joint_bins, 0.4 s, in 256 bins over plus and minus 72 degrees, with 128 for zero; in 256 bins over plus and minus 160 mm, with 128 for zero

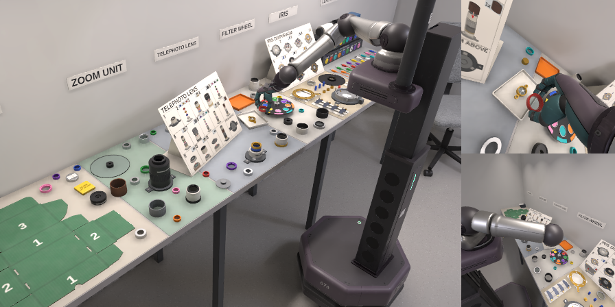R joints 31 100 58 97 31 -59 -79, 562 117 83, 0 0 -100, 100 -9 0, 37, tips 15 20 124, 24 72 125, 7 72 125, -10 42 56, -22 41 51. Torso joints 909. Base. Camera -535 1549 1056, 55 -61 -57, -73 -69 3

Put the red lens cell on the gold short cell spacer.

114 128 128 138 124 128 122 58 128 128 128 128 128 128 128 128 128 128 128 128 128 128 128 128 128 128 128
